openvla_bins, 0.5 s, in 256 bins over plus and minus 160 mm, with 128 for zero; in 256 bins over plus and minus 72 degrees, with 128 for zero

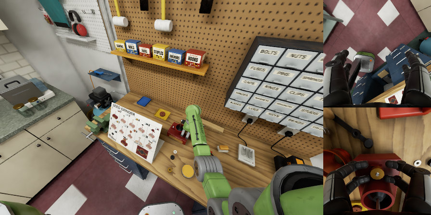R 191 202 839, 0 71 70, -53 59 -60, 34, tips 19 -25 131, 18 25 131, -18 22 130, -18 -25 131. L -678 388 379, 0 71 70, -25 -68 69, 126, tips 18 74 147, 18 -74 147, -18 -74 147, -18 74 147. Base. Head -6 44. Camera 800, 0 -71 -70

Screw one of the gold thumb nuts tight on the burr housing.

136 131 124 128 128 128 69 128 128 128 128 128 128 128 131 129 128 128 128 128 128 128 128 128 128 255 128 128 128 128 128 128 128 128 128 128 128 128 128 128 128 128 128
